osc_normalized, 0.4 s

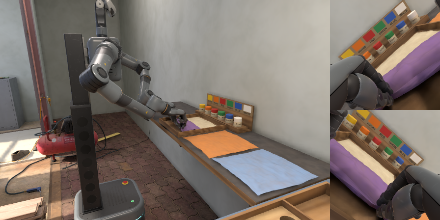R 404 -350 839, 31 -2 -95, 95 -1 31, 0, tips 16 37 125, 24 51 125, 6 50 125, -14 43 56. L 434 -177 836, 32 -5 -95, -93 16 -33, 0, tips 16 -39 125, 24 -51 125, 6 -51 124, -14 -43 56. Base. Camera -104 -1340 1218, 37 90 -25, 92 -39 -1

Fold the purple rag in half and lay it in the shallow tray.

[-0.008, -0.002, -0.009, -0.012, -0.017, -0.014, 1.00, -0.003, -0.038, 0.018, 0.003, 0.034, 0.013, 0.000, 0.028, 0.011, -0.001, -0.001, 0.009, -0.004, -0.001, -0.008, 0.000, 0.000, 0.000, 1.00, -0.004, 0.036, 0.018, 0.003, -0.034, 0.011, 0.000, -0.025, 0.012, -0.001, 0.007, 0.009, 0.000, 0.000, 0.000]
